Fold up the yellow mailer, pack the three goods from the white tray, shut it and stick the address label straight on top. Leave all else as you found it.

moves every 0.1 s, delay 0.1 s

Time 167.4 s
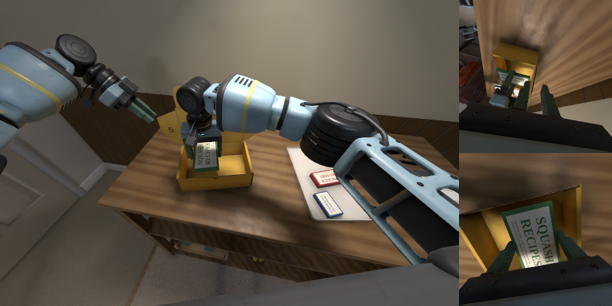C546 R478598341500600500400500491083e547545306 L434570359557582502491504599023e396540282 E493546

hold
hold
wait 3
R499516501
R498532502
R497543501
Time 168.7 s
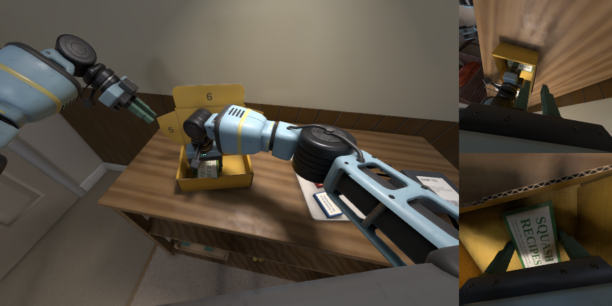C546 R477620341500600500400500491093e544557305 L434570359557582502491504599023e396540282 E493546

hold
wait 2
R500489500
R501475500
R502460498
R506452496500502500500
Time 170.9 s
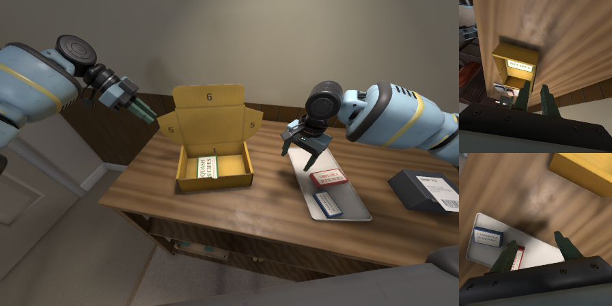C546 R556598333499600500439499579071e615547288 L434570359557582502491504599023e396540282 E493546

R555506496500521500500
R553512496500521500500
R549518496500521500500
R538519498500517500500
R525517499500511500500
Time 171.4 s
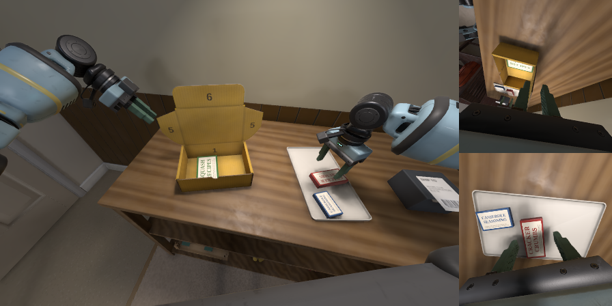C546 R584604331499600500474500596071e630548271 L434571359557582502491504599023e396540282 E493546

R513510499500506499500
hold
hold
hold
R500516499
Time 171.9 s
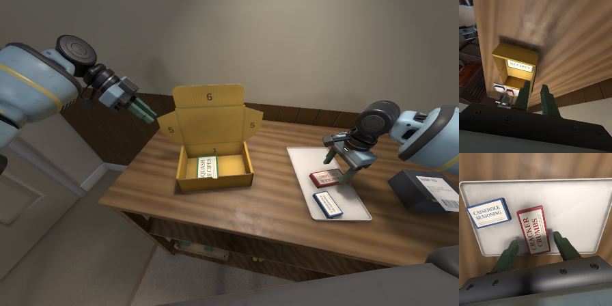C546 R589607330500600500481500598071e633549267 L434571359557582502491504599023e396540282 E493546

R500530498e499505501
R500530499
R500522501500500501500
R500512500
hold
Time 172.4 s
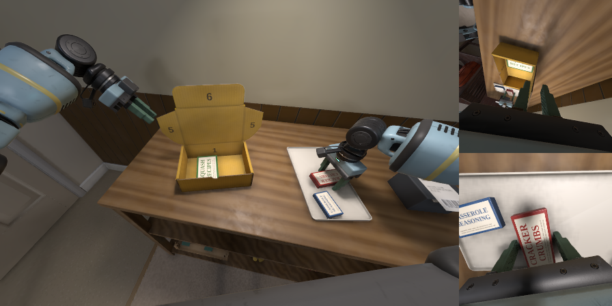C546 R589619330500600500481500598071e632551268 L434570359557582502491504599023e396540282 E493546

R500503499500500500497
hold
hold
R500503500501500500497
hold
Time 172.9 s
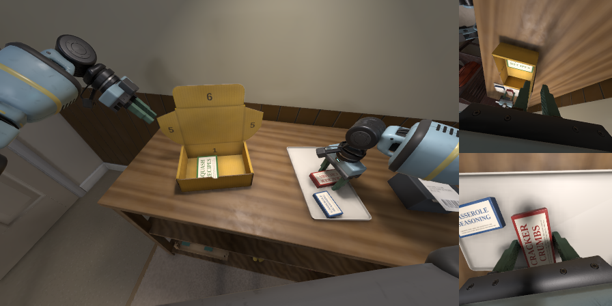C546 R589619330500600499481501598064e632552268 L434570359557582502491504599023e396540282 E493546

R500503500501500500497
hold
R500503500500500500497
hold
R500503500501500500497
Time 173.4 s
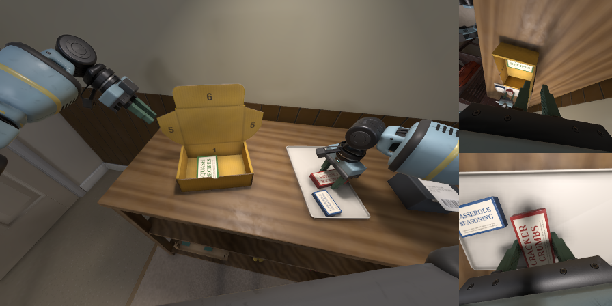C546 R589619330500600499481501598058e632552268 L434570359557582502491504599023e396540282 E493546

hold
R500503500501500500497
hold
hold
R500503500500500500496
R500503500500500500509
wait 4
R498490500501498500500
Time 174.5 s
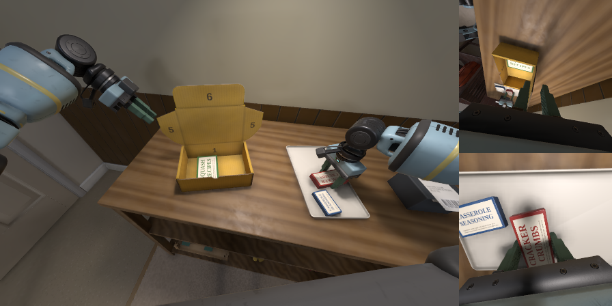C546 R589619330500600499481501598056e632552268 L434570359557582502491504599023e396540282 E493546

R494477501501494500500
R483463503500485500500
R470457504500475500500
R460461505500468499500e483488525
R454469507500465499500
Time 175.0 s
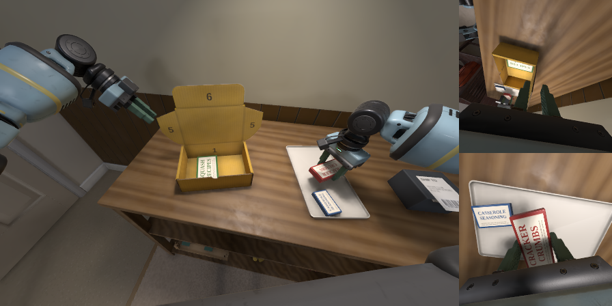C546 R582605331499600500460500591056e630549271 L434570359557582502491504599023e396540282 E493546

R449480507500465500500
R445490507500466500500
R442497507500466500500
R442500508500466500500e459499532
R443502508500467500500e456498530
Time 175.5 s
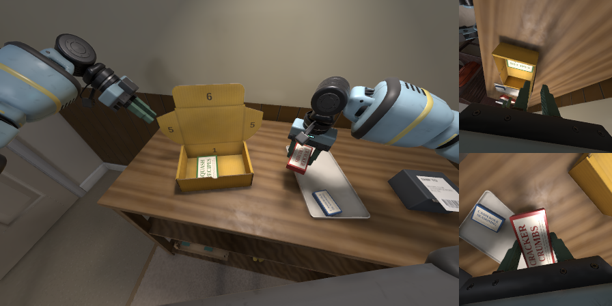C546 R550595335500600500409500541056e610546292 L434570359557582502491504599023e396540282 E493546

R443502508500469500500e454500527
R442502508500474500500e452501524
R443501509501481500500e451500520
R442502509501488500500e448500517
R444503509501494500500e448500513
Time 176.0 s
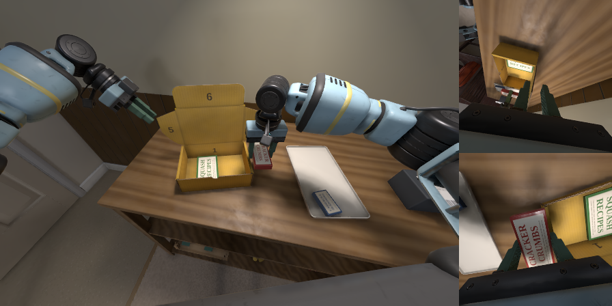C546 R522597340500600500400500496056e589546303 L434570359557582502491504599023e396540282 E493546

R455502507e457500508
R468500505e469500504
R484500503e483500502
hold
hold
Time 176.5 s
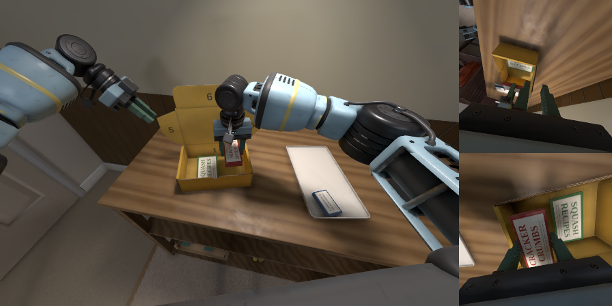C546 R500598343500600500400500491056e568546307 L434570359557582502491504599023e396540282 E493546

hold
R500516500
R500532500
R500542501
R500544501500499500500
